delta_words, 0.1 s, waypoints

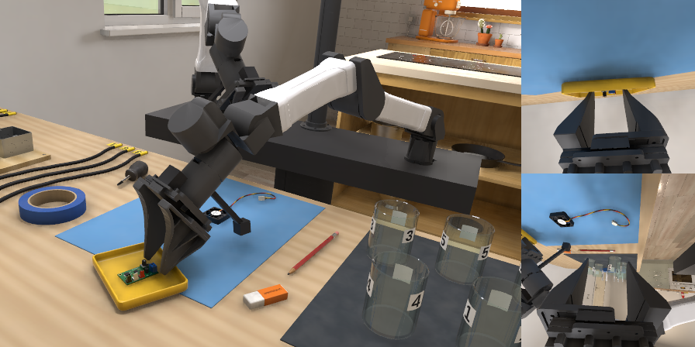R -7 285 906, 44 71 -55, 76 3 64, 60. L -123 385 598, -58 64 -50, 66 0 -75, 45. Camera 404, 3 37 93, 100 -7 0

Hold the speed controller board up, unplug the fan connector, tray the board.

R left 1 up 2 away 5 close 1 L right 8 up 25 away 7 tipnear 1 cw 1 tipleft 1 open 4
